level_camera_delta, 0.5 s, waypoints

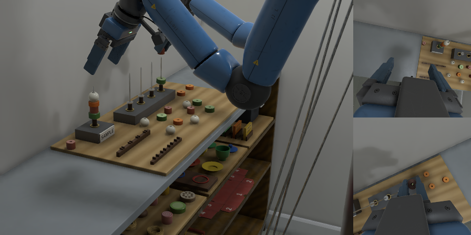R -43 448 1827, -44 82 37, 65 -1 76, 22. L -169 343 1241, -46 87 21, 42 0 91, 94. Base. Camera 651, 1 36 93, 100 -2 0

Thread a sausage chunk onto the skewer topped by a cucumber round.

R499522500499499500499 L500500500 B500500500
